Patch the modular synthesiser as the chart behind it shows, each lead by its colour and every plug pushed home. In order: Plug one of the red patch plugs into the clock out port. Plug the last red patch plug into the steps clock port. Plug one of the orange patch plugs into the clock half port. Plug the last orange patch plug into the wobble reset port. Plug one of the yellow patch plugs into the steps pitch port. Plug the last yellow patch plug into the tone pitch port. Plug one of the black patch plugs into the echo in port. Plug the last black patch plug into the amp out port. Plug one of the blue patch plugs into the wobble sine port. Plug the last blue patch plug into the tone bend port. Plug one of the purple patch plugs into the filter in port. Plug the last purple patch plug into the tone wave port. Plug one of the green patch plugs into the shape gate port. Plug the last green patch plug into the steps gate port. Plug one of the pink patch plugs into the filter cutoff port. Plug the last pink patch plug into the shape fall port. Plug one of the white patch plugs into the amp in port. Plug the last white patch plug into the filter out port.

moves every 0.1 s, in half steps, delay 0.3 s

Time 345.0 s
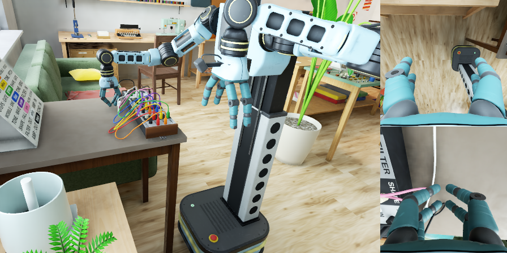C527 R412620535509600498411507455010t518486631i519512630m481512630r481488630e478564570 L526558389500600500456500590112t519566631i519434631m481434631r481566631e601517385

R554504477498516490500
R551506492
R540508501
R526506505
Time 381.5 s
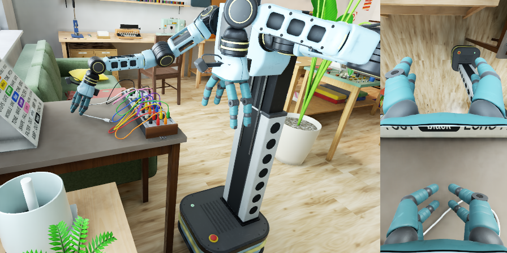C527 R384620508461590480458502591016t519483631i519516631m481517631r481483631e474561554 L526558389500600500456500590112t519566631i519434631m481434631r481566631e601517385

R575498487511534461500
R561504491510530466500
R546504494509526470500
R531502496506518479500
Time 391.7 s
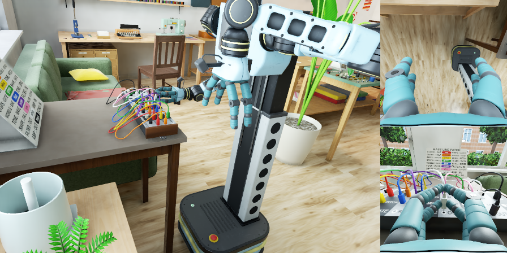C527 R469608541410496456456496590000t518495632i519507631m481511631r481490631e577563574 L526558389500600500456500590112t519566631i519434631m481434631r481566631e601517385

R500514503
hold
R500506503
R500504503
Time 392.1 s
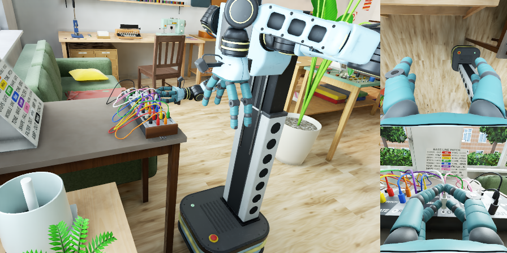C527 R469608541410496456456496590000t518495632i519507631m481511631r481490631e577563574 L526558389500600500456500590112t519566631i519434631m481434631r481566631e601517385

hold
hold
R499504501500500497500
R499508501
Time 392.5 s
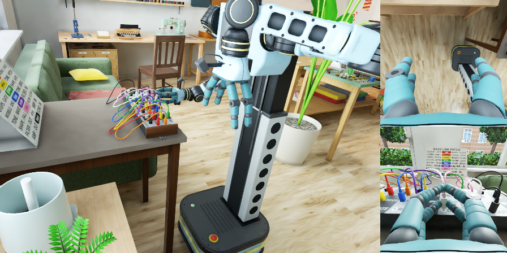C527 R469609541410496456456496590000t518495632i519507631m481511631r481490631e577563574 L526558389500600500456500590112t519566631i519434631m481434631r481566631e601517385

R499512501
R499512501501498499500
hold
hold
hold
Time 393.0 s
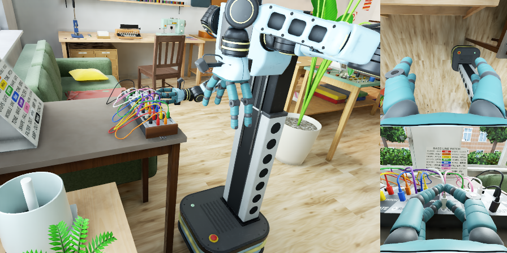C527 R469610541410497456456497590000t518495632i519507631m481511631r481490631e577563574 L526558389500600500456500590112t519566631i519434631m481434631r481566631e601517385

R494506500501500496500t500520488i500471482m500472484r500528483
R491506497503502494500t500516491i500477487m500478489r500522488
R491506497503502494500t500513493i500482491m500483492r500517492
Rt500511495i500485493m500486494r500514494
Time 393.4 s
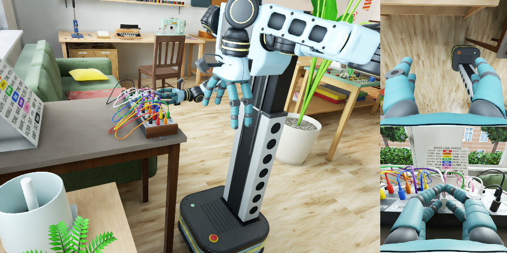C527 R469611541411497455456496589000t518495632i519507631m481511631r481490631e576564575 L526558389500600500456500590112t519566631i519434631m481434631r481566631e601517385

R494506500500500497500t500510495i500487494m500488495r500512495
Rt500509496i500489495m500490496r500510496
Rt500507497i500490496m500491497r500509497
Ri500491496m500492497r500508497
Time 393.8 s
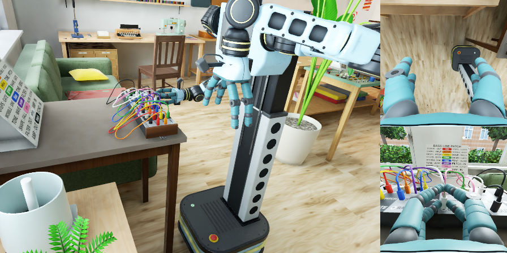C527 R468611541410500456456496590000t518495632i519507631m481512631r481490631e577563575 L527558389500600500456500590112t519566631i519434631m481434631r481566631e601517385

Rt500515492i500478488m500479490r500521489
Rt500527482i500462471m500462474r500538473
Rt500536469i500452449m500451452r500548451
R496506502t500536469i500452447m500451451r500548450
R496510502
R496516502
R497522500
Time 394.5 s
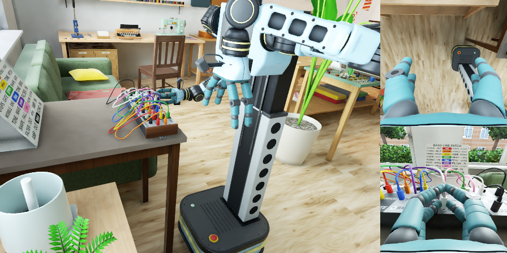C527 R468611541410500456456497590000t519498630i519507631m481511631r481490631e576563575 L526558389500600500456500590112t519566631i519434631m481434631r481566631e601517385

R496528502
R496528502
hold
hold
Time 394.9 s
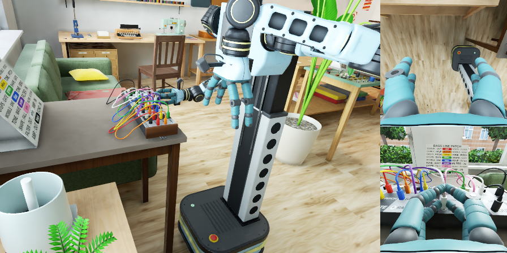C527 R468611541410499456456497590000t519498630i519507631m481511631r481490631e576564575 L527557389499600500456500590112t519566631i519434631m481434631r481566631e601517385

hold
R496518502
R497518503
hold
hold
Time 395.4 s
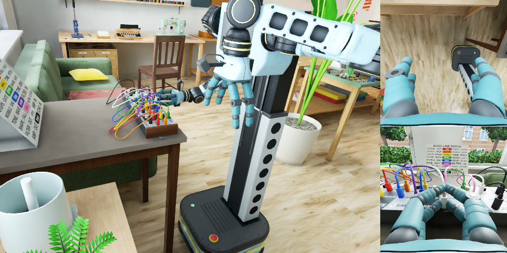C527 R469612541410498456456496590000t519498630i519507631m481511631r481490631e575565575 L527558389499600500456500590112t519566631i519434631m481434631r481566631e601517385

hold
Re495500512
Re486496539
Re475492565
Re465490579
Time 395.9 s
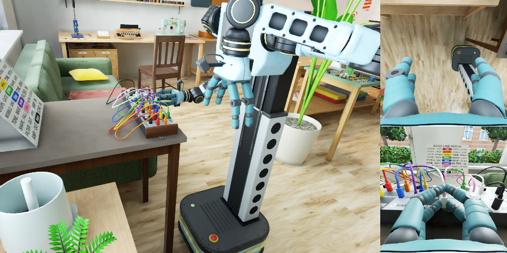C527 R469612541410498456456497590000t519498630i519507631m481511631r481490631e575565575 L527558389499600500456500590112t519566631i519434631m481434631r481566631e601517385

Re458490584
R499518501e451490582
Re442490580
Re433488577
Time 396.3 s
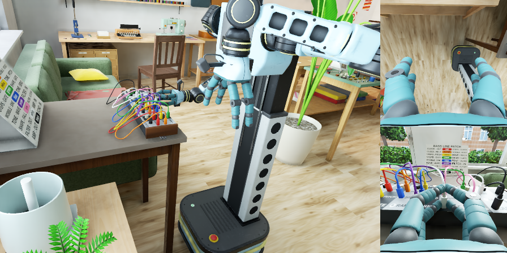C527 R469612541410498456456497590000t519498630i519507631m481511631r481490631e572564583 L527557389499600500456500590112t519566631i519434631m481434631r481566631e601517385

Re425486575
Re415486571
Rt500534471e403486566
R497518500e395486560
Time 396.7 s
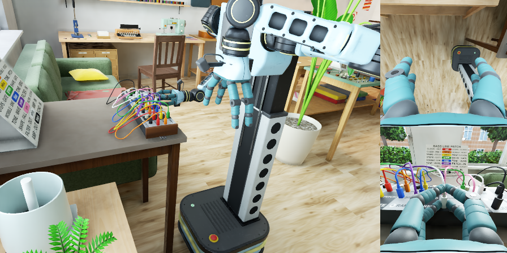C527 R469612541410498456456497590000t519498630i519507631m481511631r481490631e564561597 L527557389499600500456500590112t519566631i519434631m481434631r481566631e601517385

Re384486551
Re380486541
Re378488529
Re380488517
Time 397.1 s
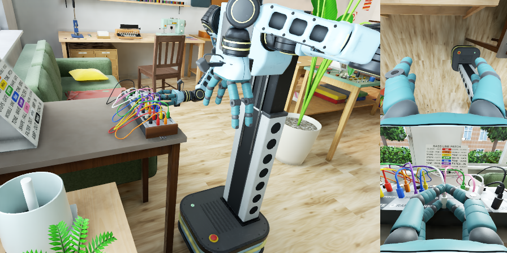C527 R469612541410498456456497590000t519498630i519507631m481511631r481491631e549559608 L527557389499600500456500590112t519566631i519434631m481434631r481566631e601517385

R499518501e387490507
R499516501t500530476i500455456m500454459r500544459e414494499
R499512501500500497500t500513491i500473481m500471482r500527482
R499508501t500492500i500500497m500497498r500502498
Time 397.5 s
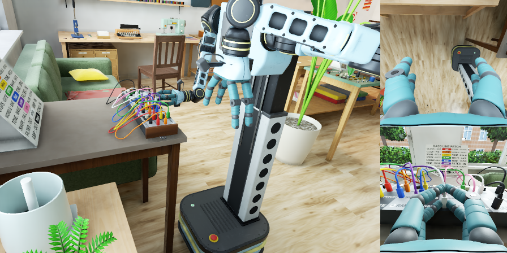C527 R469612541410498456456497590000t519498630i519507631m481511631r481491631e529556614 L527557390499600500456500590112t519566631i519434631m481434631r481566631e601517385

R500506503t499485501i500510499m500505500r500493500
R500504503t499485501i500512500m500506500r500493500
R503500503t500491501i500512501r500493500
R509490505t500498501i500505501m500504500r500493501
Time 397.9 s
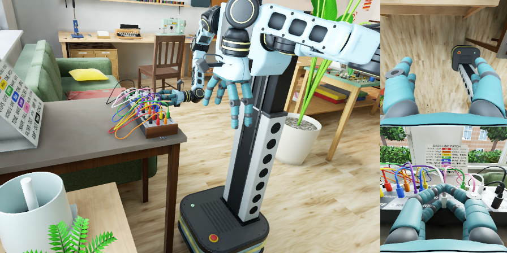C527 R469613541410499457457497590000t519494629i519507630m481513631r481489631e518555614 L526558389500600500456500590112t519566631i519434631m481434631r481566631e601517385

R517474508i500500501m500502500
R523450510m500499500
R526424513r500501500
R522404512r500502500
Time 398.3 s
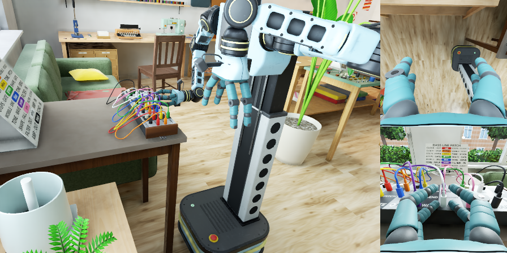C527 R469612542410499456456497590019t519483631i519518631m481518631r481482631e518554615 L526557389500600500456500590112t519566631i519434631m481434631r481566631e601517385

R513392507r500503500
R506398503
R500414500
R500440500
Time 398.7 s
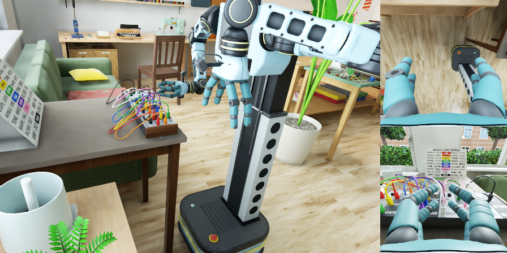C527 R473600544410500456456497590017t518483631i519517631m481517631r481482631e514546618 L526557389500600500456500590112t519566631i519434631m481434631r481566631e601517385

hold
hold
R501496501
hold
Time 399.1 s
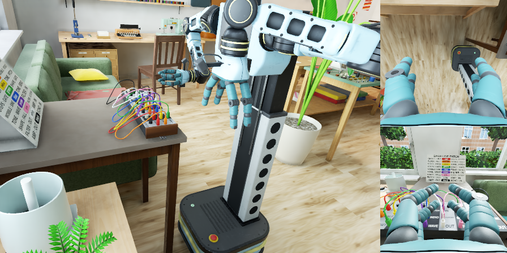C527 R473586543410500456456497590017t518483631i519517631m481516631r481483631e505534620 L526558389500600500456500590112t519566631i519434631m481434631r481566631e601517385

hold
hold
hold
hold
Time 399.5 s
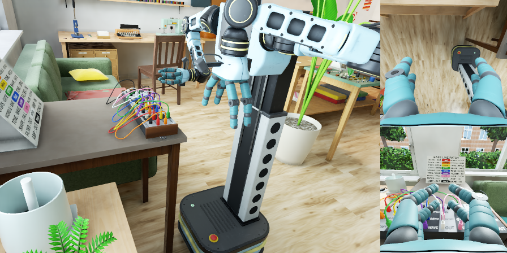C527 R473585544410499456456497590017t518483631i519517631m481516631r481484631e505533620 L526558389500600500456500590112t519566631i519434631m481434631r481566631e601517385

hold
hold
hold
hold
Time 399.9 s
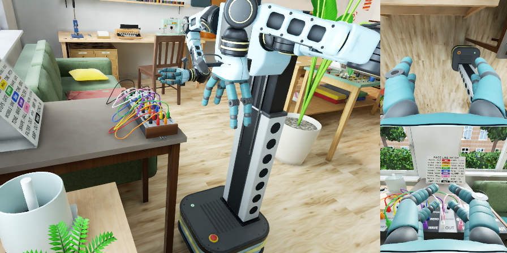C527 R473585544410499456456497590017t518483631i519517631m481516631r481484631e505533620 L526558389500600500456500590112t519566631i519434631m481434631r481566631e601517385

done
